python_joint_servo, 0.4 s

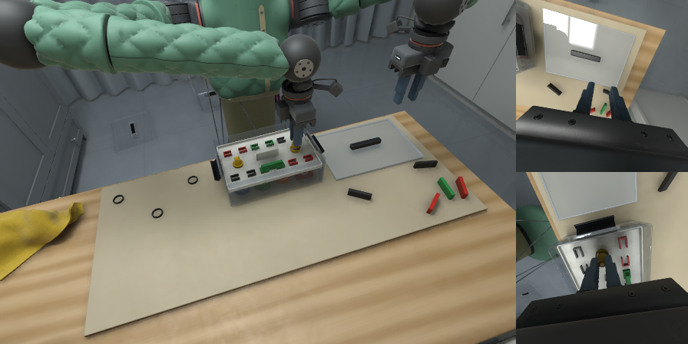R joints 113 27 -104 118 -74 78 -8, 604 35 108, 0 0 -100, 100 9 0, 13. L joints 124 62 -110 123 108 -90 63, 613 301 182, 0 -1 -100, -8 100 -1, 28. Torso joints 444. Camera 1120 -127 587, -66 7 -74, 19 98 -8
right.servo_j([1.970, 0.468, -1.821, 2.064, -1.293, 1.353, -0.137])
right.gripper.move(0.013)
left.servo_j([2.167, 1.088, -1.923, 2.154, 1.886, -1.570, 1.098])
left.gripper.move(0.028)
torso.move(0.444)

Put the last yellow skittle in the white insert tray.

right.servo_j([1.964, 0.466, -1.825, 2.065, -1.301, 1.348, -0.134])
right.gripper.move(0.008)
